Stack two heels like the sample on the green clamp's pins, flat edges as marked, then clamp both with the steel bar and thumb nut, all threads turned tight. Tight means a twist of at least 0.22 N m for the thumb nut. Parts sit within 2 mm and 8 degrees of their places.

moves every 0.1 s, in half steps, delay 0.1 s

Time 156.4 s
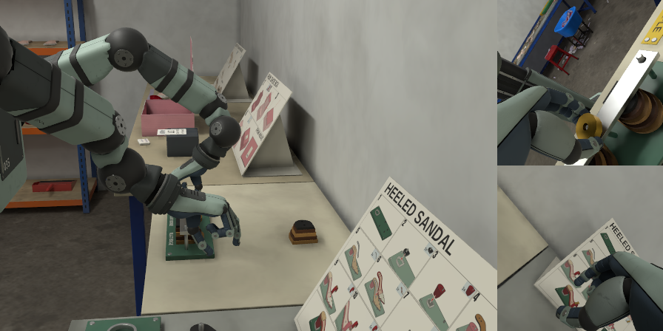C518 R487601445532595503594468513020t512517604i513562605m505536562r491534556e421519393 L461621541500600500600500494025t514480604i520442605m505443605r491464547e433532535

L497502499500494500500t501500500m500499500
L497500499500490500500t500501500i500499500m500499500
L498500501500472500500t500501500m500499500
L498498501502450499500t500502500i500498500m500498500
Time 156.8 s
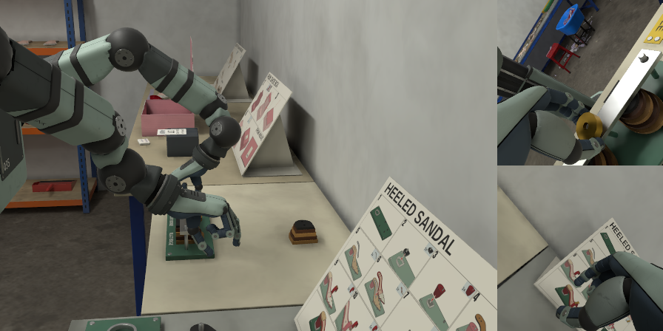C518 R487601445532595503594468513020t512517604i513562605m505536562r491534556e421519393 L461621540500600500600500497028t515482605i520440605m505442605r491464547e433532536

L498498504499424498500t500506500i500494500m500493500r500501502
L498498504499402498500t499508500i500492500m500492500r500501504
L497498502498390501500t499506500r500502505
L498496501498388501500t499502500i500499500r500502505
